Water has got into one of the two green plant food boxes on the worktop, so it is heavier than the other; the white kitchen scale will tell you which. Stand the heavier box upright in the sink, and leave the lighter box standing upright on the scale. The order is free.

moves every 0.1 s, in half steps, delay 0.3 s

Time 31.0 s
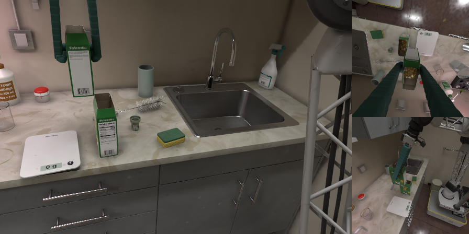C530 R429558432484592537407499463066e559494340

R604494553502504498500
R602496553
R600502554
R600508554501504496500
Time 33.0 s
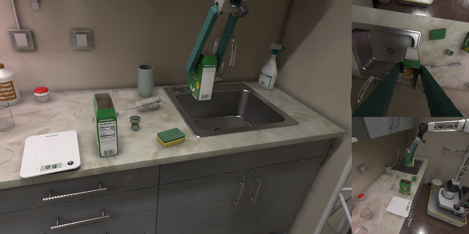C530 R531582489485591539405498467066e591490328

R544592521
R530600514
R514606507
R506608501
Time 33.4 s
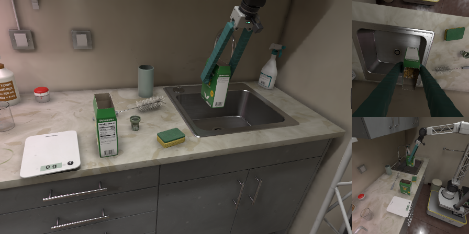C530 R547595498486591539405499468066e591490332

R502610498
R499608496
R498608498
R498606498
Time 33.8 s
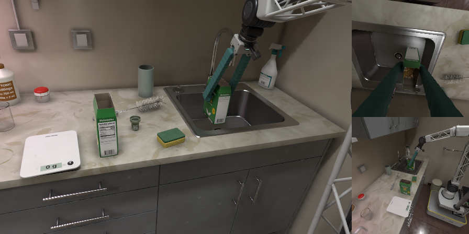C530 R552621501487591540405500469066e590491338

R497592497
R497574497
R497546497
R498524498
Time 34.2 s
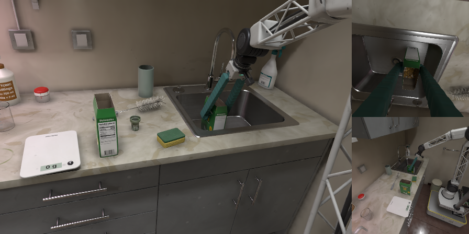C530 R552642501487591540405500469066e589491345

hold
R500496498
hold
hold
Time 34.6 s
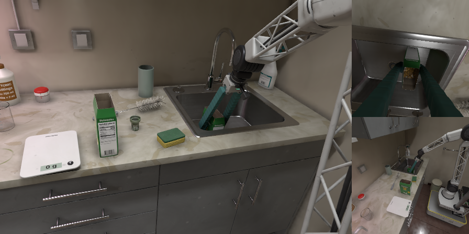C530 R552655500487591539405500469066e587492351

R500502500500500498518
hold
hold
hold
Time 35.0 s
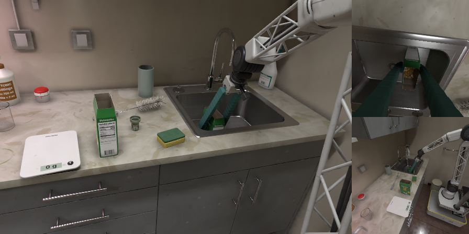C530 R552655500487591539405500469066e587492351

hold
hold
hold
hold
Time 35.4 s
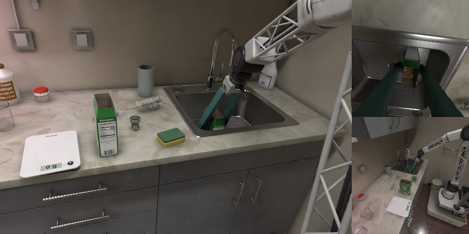C530 R552655501487591539405500469083e587492352

hold
hold
R500482500500500500528
R500460500
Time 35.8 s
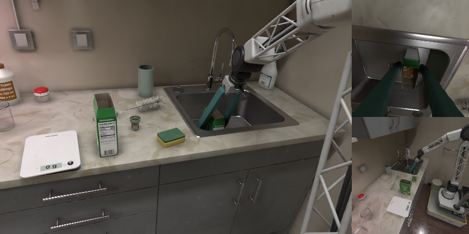C530 R552655501488591539405500469084e587492352

R502432498500500502500
R500412500
R500396500
R500390502
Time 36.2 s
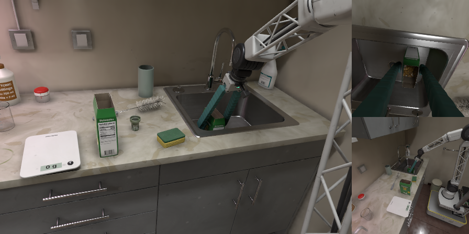C530 R552651500488591539405500469085e587492350

R500390500
R495392495
R475400481
R456412469
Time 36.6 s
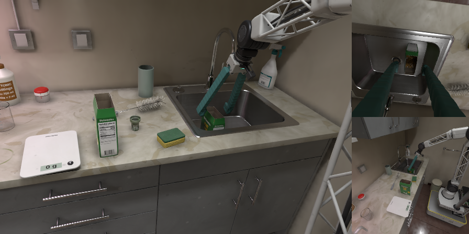C530 R552631500487591539405500469112e589491341

R436432453498498498500
R426450443
R417462438496498501500
R416464435497498503500
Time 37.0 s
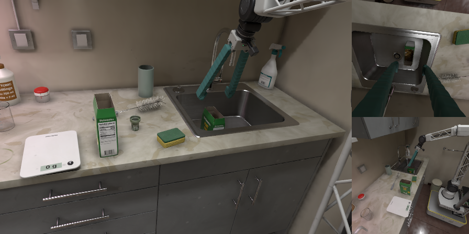C530 R546608496488591539405500469112e591490331

R414470435497496503500
R416470435497496503500
R414470435495496503500
R414470435495496503500
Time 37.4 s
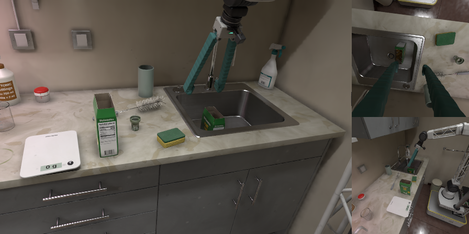C530 R529600483489592538405501469112e592490325

R414472435494496501500
R414470435494496501500
R412472435493496504500
R414470433
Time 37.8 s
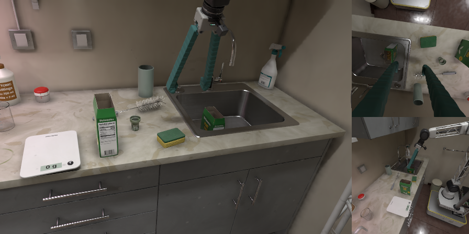C530 R511593469489592536406502467112e593490323

R414472433495496503500
R414474433494496501500
R414478435494496501500
R412482433493496504500
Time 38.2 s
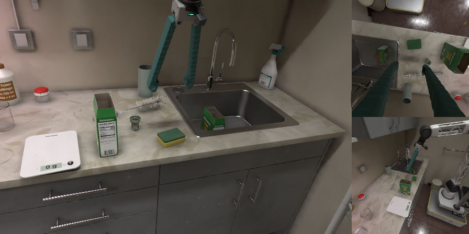C530 R493586455489593535406501466112e592490325

R412488433493496504500
R410492434
R409496432494496501500
R410500434494496501500
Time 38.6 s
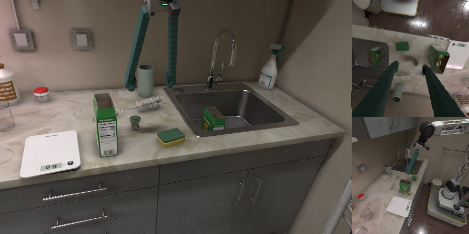C530 R476581441489594533406501465112e587490328

R414508437
R424514441495498503500
R446522459
R468524476
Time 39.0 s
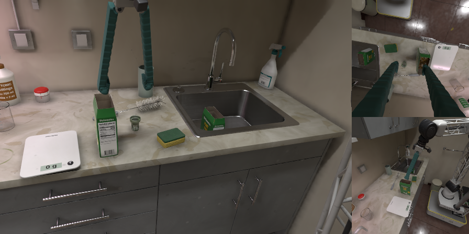C530 R460580429490594531407502464112e581491331

R488516490497498503500
hold
hold
hold
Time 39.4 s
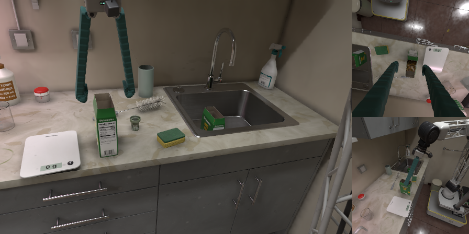C530 R448584420489595530407501463112e575491333

R499514504500500500496
R496528509500500500493
R493548516
R492560518500500500484
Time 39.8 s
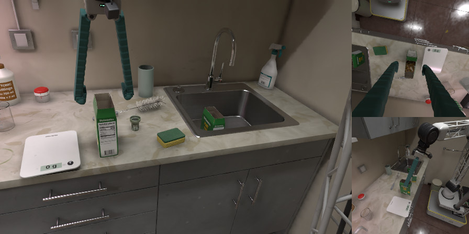C530 R447584419488595529407500463112e575491333

R490570521500502500500
R491572523500502500482
R491570523
R492564518500500502489
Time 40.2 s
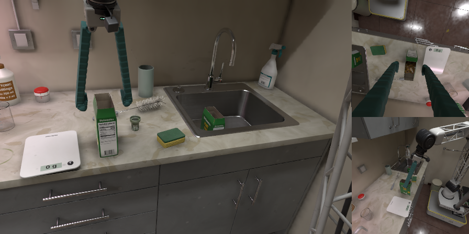C530 R446595423489595529407500463101e572492335

R495550513
R498532511
R499516506
hold
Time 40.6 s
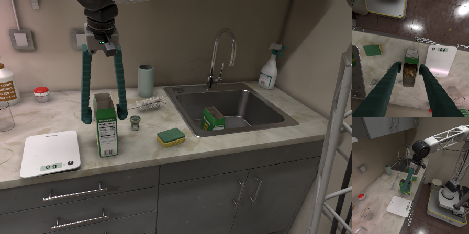C530 R444608427489595528407500464083e569492337

hold
R500498500500500500485
hold
R500500500
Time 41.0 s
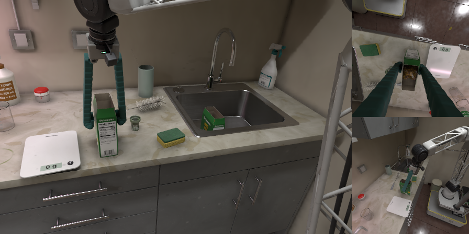C530 R444613428488595529407500464077e568492338

hold
hold
hold
hold
hold
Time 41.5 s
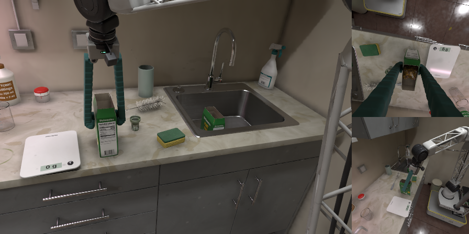C530 R443613428488595529407500464068e568492338

R500498500500500500493
R500488500
R500476500
R502458500
R502448500
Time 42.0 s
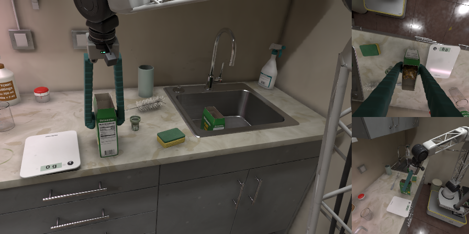C530 R443613428488595529407500464067e568492338

R502446498
R500458498
R500476500
hold
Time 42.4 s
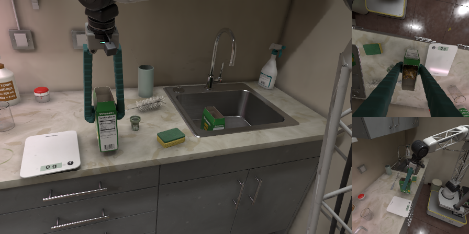C530 R444606428489595528407500464066e568492337

hold
hold
R487492495
R467492489
R443492482500498498500
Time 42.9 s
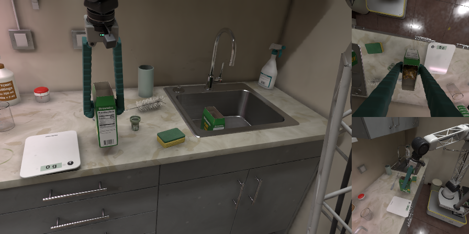C530 R443602428488595529407500464066e569492337

R425490476
R410490473
R404490472
R402490472499496504500
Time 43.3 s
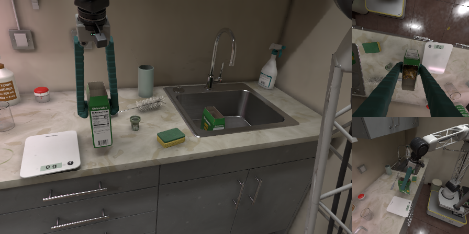C530 R435601426489595529407501463066e560494340

R402490472
R410498473500496502500
R419508475
R443522484
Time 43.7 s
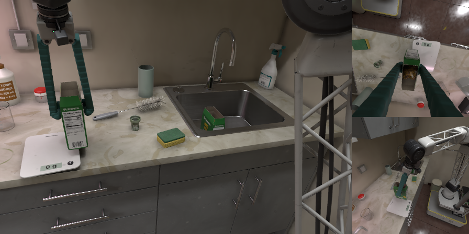C530 R417601420490595528407501463066e548497342

R469528490
R491524496
R502514498
R504502499
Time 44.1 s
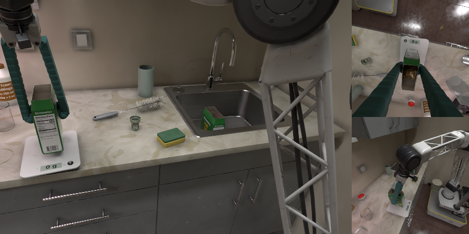C530 R400604416490595529408502461066e534501344

hold
hold
hold
R502496500
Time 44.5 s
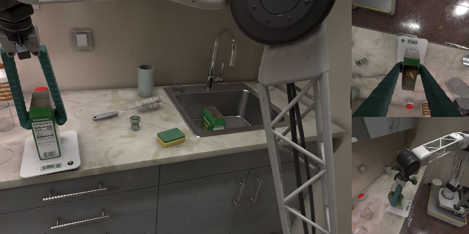C530 R399608415488595528408500461066e534501344

hold
R504498499
hold
hold
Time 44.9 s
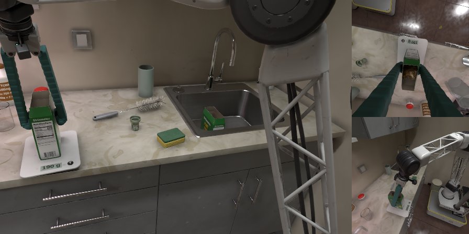C530 R399608415488595529408500461066e534501344

hold
R500494500500500500500
hold
hold
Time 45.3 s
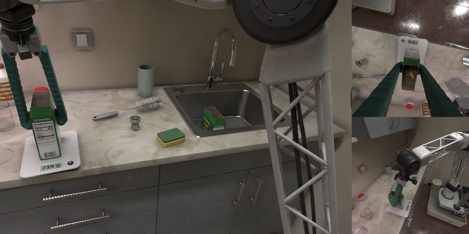C530 R399608415488595528408500461066e534501344

hold
hold
hold
hold
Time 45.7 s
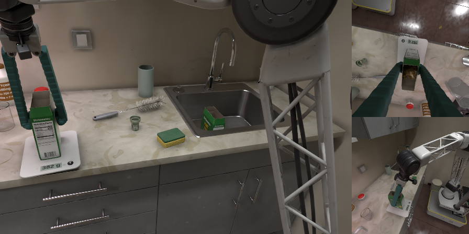C530 R399608415488595528408500461066e534501344

hold
hold
R502498500500500500518
hold
